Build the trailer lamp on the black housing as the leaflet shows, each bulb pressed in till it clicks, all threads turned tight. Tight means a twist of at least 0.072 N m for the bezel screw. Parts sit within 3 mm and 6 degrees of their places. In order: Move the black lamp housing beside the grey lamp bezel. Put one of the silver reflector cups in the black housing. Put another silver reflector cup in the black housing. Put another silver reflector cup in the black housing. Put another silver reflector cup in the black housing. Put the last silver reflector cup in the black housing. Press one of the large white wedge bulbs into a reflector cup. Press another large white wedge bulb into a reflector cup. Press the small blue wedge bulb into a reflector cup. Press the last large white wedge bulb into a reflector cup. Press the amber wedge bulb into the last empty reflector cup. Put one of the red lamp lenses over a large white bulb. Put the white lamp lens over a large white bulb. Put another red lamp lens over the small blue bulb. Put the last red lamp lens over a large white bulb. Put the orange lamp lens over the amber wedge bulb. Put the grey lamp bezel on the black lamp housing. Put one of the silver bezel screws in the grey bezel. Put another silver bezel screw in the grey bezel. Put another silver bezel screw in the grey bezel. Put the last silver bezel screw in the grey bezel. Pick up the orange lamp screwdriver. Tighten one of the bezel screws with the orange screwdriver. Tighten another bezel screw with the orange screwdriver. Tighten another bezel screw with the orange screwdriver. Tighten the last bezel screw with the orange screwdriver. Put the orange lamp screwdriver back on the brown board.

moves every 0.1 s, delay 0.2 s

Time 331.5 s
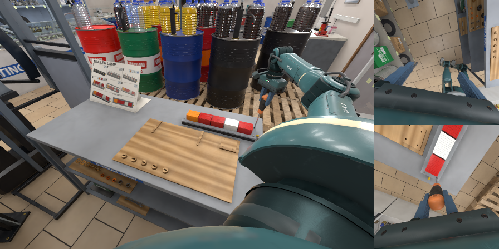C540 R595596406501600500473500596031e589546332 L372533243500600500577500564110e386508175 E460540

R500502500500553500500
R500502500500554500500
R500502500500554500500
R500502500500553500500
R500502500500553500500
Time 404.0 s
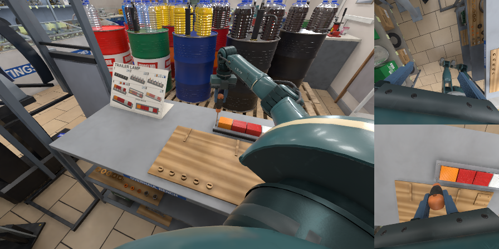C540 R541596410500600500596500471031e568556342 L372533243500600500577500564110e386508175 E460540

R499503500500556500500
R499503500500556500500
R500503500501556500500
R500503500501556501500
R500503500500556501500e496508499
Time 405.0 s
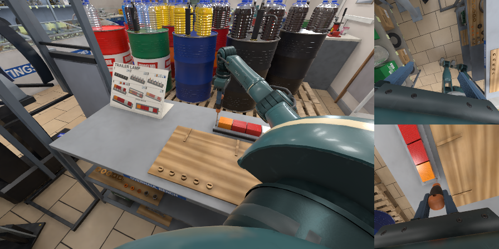C540 R541596410501600500434501425031e565560342 L372533243500600500577500564110e386508175 E460540

hold
hold
R500499500
R500495500500496500500
R500495500499478500500
R499497500499458501500
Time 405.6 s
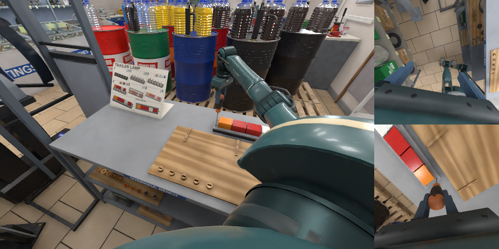C540 R541596410501600500431501428031e565560341 L372533243500600500577500564110e386508175 E460540

R499499500500449501500
R500500500500448500500
R501499500500448500500
R500499500500447500500
R500500500500447500500
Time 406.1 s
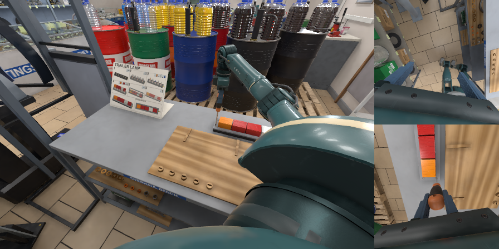C540 R541595410500600500513500401031e567558342 L372533243500600500577500564110e386507175 E460540

R500500500500447500500
R500499500500447500500
R500499500500447500500
R500500500499447500500
R500500500499447500500
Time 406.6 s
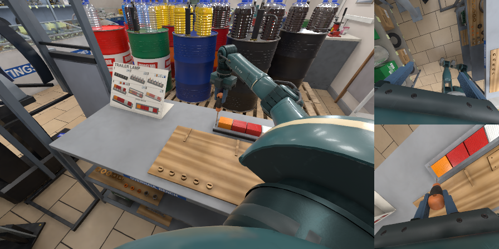C540 R541595410500600501590500456031e569556341 L372533243500600500577500564110e386508175 E460540

R499500500500448500500
R500499500500448500500
R500499500499447500500
R501500500499447500500e499500500
R500500500500447501500
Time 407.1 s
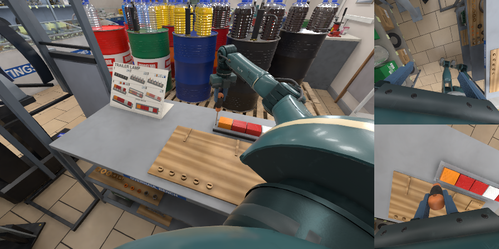C540 R541595410500600500591500541031e569554342 L372533243500600500577500564110e386508175 E460540

R500500500500447501500
R500499500500447500500
R500499500499447500500
R500500500499447500500
R500500500500447500500
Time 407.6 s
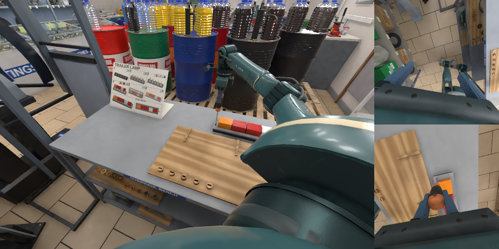C540 R541595410500600500516500599031e569553342 L372533243500600500577500564110e386508175 E460540

R500499500500447500500
R500500500500451500500
R500504500500469500500
R500507500500492500500
R500505500500520500500
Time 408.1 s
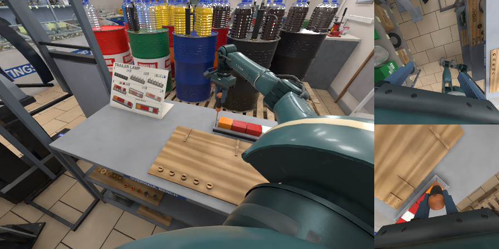C540 R541596410500600500429500570031e570552342 L372533243500600500577500564110e386508175 E460540

R499503500500542500500
R499502500500551500500
R500502500500553501500
R500502500500554501500
R499502500500554500500
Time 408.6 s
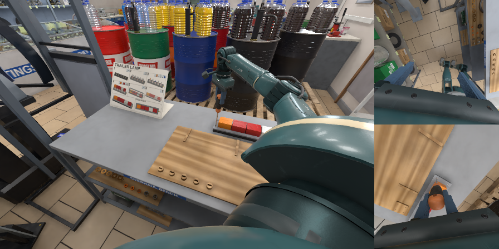C540 R541596410501600500479501598031e569553342 L372533243500600500577500564110e386508175 E460540

R499502500500553500500
R499502500501553500500
R499502500501554500500e499507499
R499502500501554500500
R500502500500554501500
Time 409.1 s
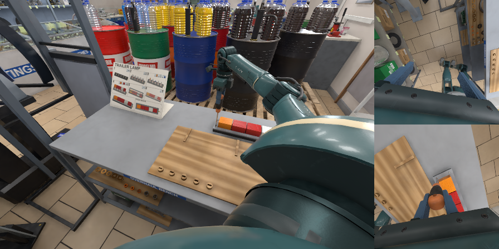C540 R541596410500600500577500564031e569554342 L372533243500600500577500564110e386508175 E460540

R500502500500553501500
R500502500500553500500
R499502500501554500500
R499502500501554500500
R500503500500554500500
